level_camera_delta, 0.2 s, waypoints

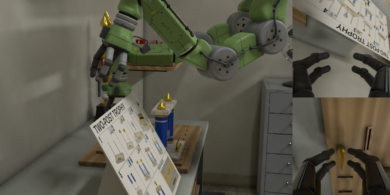R -102 427 1731, 0 100 0, 98 0 -20, 31, tips 19 -23 146, 18 24 146, -18 23 147, -18 -23 147. L -116 187 1164, -38 92 -12, 31 1 -95, 54, tips 18 35 134, 18 -35 134, -18 -34 134, -18 35 134. Base. Camera 1270, 0 19 98, 100 0 0

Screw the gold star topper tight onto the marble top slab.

R500500501500500500486t500508500i500492500m500491500r500508500 L500500500500500500501t500500500i500500500m500500500r500500500 B500501500
